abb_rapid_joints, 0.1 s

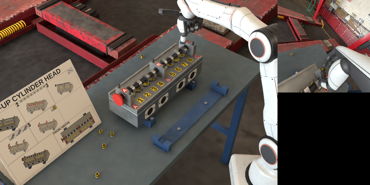R joints 57 21 84 -46 57 40, 373 -616 187, 0 0 -100, -12 -99 0, 7, tips 23 45 155, 26 84 157, 9 63 99, -14 58 88, -31 58 80. Torso joints 416. Base. Camera 478 805 1178, 5 -73 -68, -100 -7 0
MoveAbsJ [57.3,21.2,84.4,-45.9,56.9,39.7], vmax, fine, tool0;
g_MoveTo 7.4;
Set_thumb [23.3,44.8,154.7];
Set_index [26.4,84.2,157.3];
Set_middle [9.1,62.7,98.9];
Set_ring [-13.7,58.2,88.4];
Set_little [-30.6,57.7,79.8];
Set_torso [415.8];
Set_base [0.0,0.0,0.0];

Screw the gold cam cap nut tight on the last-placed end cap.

g_MoveTo 1.8;
Set_thumb [11.0,49.4,154.7];
Set_index [38.2,79.7,157.3];
Set_middle [9.1,62.7,98.1];
Set_ring [-13.8,57.7,88.2];
Set_little [-30.0,57.7,79.4];
